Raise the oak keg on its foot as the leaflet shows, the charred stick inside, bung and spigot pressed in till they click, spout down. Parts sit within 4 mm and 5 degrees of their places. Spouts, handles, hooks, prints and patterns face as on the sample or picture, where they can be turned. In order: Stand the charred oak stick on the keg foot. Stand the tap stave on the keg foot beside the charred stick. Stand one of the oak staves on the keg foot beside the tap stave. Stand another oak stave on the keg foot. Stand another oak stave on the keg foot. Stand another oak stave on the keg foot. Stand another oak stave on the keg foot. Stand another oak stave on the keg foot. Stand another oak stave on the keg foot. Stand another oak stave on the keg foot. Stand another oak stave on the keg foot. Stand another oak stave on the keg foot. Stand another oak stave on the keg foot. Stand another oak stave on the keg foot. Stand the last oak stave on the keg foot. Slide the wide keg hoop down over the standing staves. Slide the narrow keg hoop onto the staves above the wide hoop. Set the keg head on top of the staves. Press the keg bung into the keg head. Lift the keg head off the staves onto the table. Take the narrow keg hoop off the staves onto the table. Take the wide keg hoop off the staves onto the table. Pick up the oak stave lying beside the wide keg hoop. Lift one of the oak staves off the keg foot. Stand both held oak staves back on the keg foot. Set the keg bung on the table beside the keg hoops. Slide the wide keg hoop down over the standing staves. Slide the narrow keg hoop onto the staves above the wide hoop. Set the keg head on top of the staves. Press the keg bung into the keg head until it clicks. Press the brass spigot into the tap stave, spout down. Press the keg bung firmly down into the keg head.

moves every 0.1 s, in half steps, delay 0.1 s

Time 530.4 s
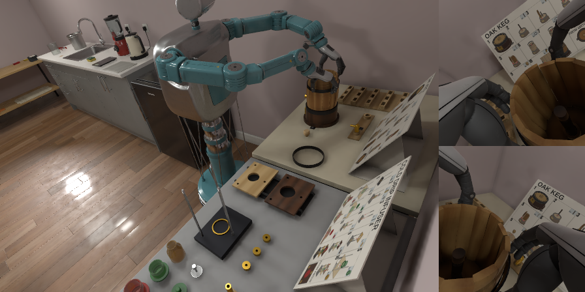C537 R592649524509595529591503459066t511505624i523587625m506586625e496600493 L608646553490599494417495555065t512494624i523413626m506414625e565592638

R504490518491498500500t507503501 L491506491489500501500t506498500
R505488520488500499500t508504501 L491508495486500503500t508497500
R504488522488500499500t510505501i502499500 L491508495486500503500t510496500
R505490524489500501500t511506501i502498500 L488508495487502502500t511495501i501503500
R505490529494500501500t513507501 L487508491489502501500t513494501
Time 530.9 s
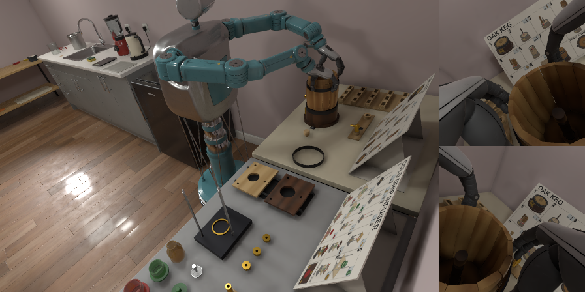C537 R592648525508598520591500459069t509503624i523588625m506586625e498597498 L608647554489598485417499555068t509495623i523412625m506414625e564593642

R506492530497498499500t514508501 L484508486492500502500t514494501
R509494531499498498500t516509501 L483506479t516493501i502505499
R510496533t517510501i503497500 L483506475t517492501
R511496535t519510501i503496500 L482506473t519492501i503506500
R509496536t520511501i504495501 L480506472494502501500t520491501
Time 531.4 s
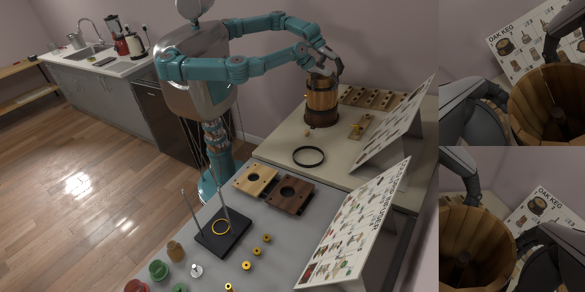C537 R593648526507599515591500459069t506504623i522589625m506586625e499597501 L607647554489598483416500555068t507496623i522411624m506414625e564594642

R507496537t522512501 L480508472t521490501i504507501
Rt524515501i504493501 Lt523489501i504508501
Rt525516501i503491500 Lt524488501
R508496534t526518501i503490500 Lt526487501i504509501
Rt528519500i503489500 Lt527486501
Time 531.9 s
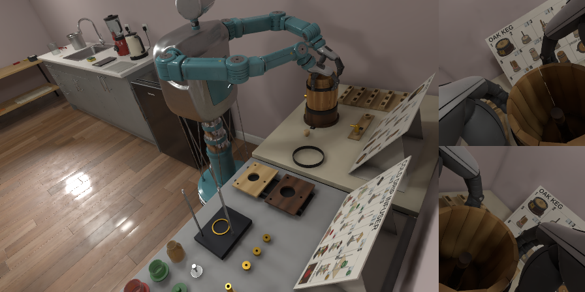C537 R593648527507599515591500459072t504502623i524590625m506586625e499597502 L607647553489598483416500555069t507496623i522411625m506414625e564594643

Rt529520500i503489500 Lt528485501i505510501
Rt530521500i503488500 Lt530485500
R506496535t531523499i502487500 L480508472t530484499i505511500
Rt531524499 L479510470t530483499
R507500537503500496500t532525499i502486500 L479514470492502502500t530482499i504512500
R507502537t532526498i502485500 L479516470t530481499
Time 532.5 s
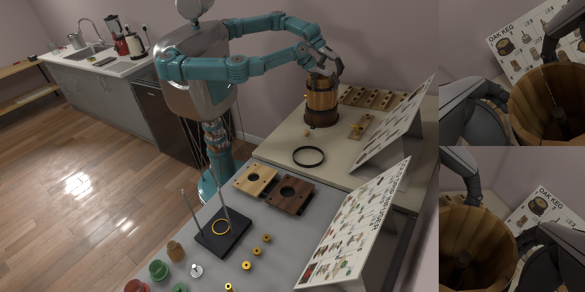C537 R593648526507599514591500459071t504503623i524590625m506586625e499597502 L607647554489598482417501555068t509496624i524412625m506414625e564594643

R508502538503498496500t532527498 L480516472492502502500t530480498i504512499
R507504541t533529497i501484499 L480516472t529479498i503513499
R507504541t533529497i500483499 L479516470
R509506540t534530496i500482499 L478514469t529477497
R509508540t534531496 Lt529476497i502513500
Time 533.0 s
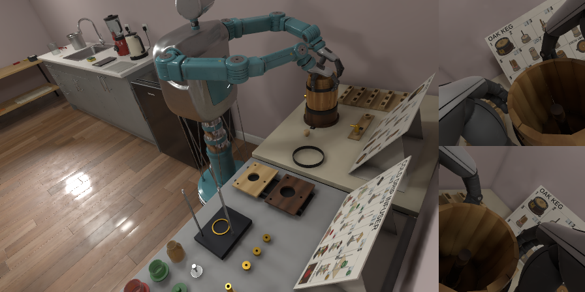C537 R593649526506599513592499460070t504504623i525590625m506586625e499597502 L607649554489598481417502555069t512496624i525412625m506414625e563595643

Rt534532496i500481499 L480512470
Rt534533495i500480499 L480512468t529475496i502514500
Ri499479499 Lt529474496
Rt534534495i499478499 Lt529474496i502515500
Ri499477499 Lt529474496
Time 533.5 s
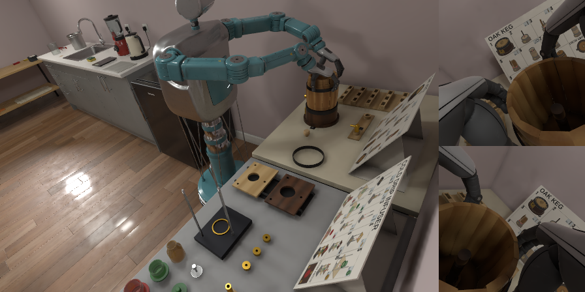C537 R593649526506599513592499460069t505504623i524590625m506586625e499597502 L608649554490598481417502556068t512495624i525411625m506414625e563595643

Ri500476499 Lt529473496i501516500
R508508538504502498500 L480512474493500504500i501517500
R505506538i499475498 L482514478492500506500t529472495
R504506536502502499500i499474498 L484514481492500506500i501518500
R504506536502500499500t533533494 L486514480494500505500t528472495i500519499
R504504536t532531494i500476498 L486514480
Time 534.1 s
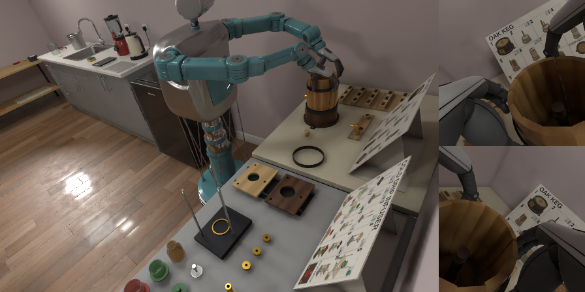C537 R592649525505599511591500460064t509507624i523586625m506586625e500597503 L608650555488597479417502556066t515493624i525411625m506414625e563596645

R503504534 L488512479495500503500t525473495i500520499
R503502530507500496500 L488508481496500502500
R503500528t528527495i500480498 L489506483498500501500t523473495i499519499
R502500526509500496500t527526495i500482498 L490502485500500500500i499519499
R501500524t526524495i500484498 L490500485t521473496
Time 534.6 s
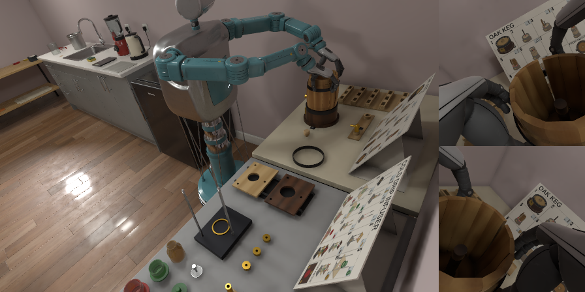C537 R592648524505599512591500460055t517513624i523578626m506586625e499597499 L608650557487597480417501556064t520492624i524414625m506414625e563595645

Rt524520495i501489498 L489500483t519474496
R505500529t522517495 Lt518475496
Rt521516496i501493499 Lt515477496
Rt520514497i501495499 Lt513478496i501514499
Rt520513497i501497499 Lt512479497i501513499
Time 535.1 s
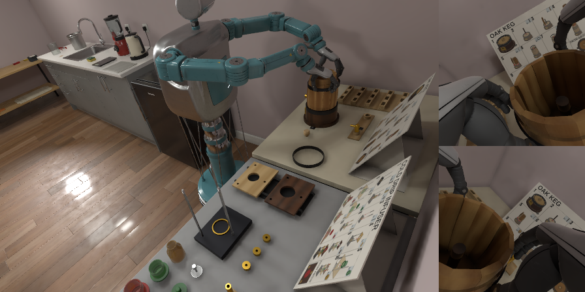C537 R591649523506599513591500460052t520514624i523576625m506586625e498597498 L609650557488597480417501556059t522490625i523417626m506414625e562595646

Rt519511498i502499500 Lt512480497i501512499
Rt518510498i502501500 Lt513480497i502511499
Rt518508498i502502500 Lt512481497
Rt517507498i502503500 Lt511482497i502510499
Rt516505498i502504500 Li503509499
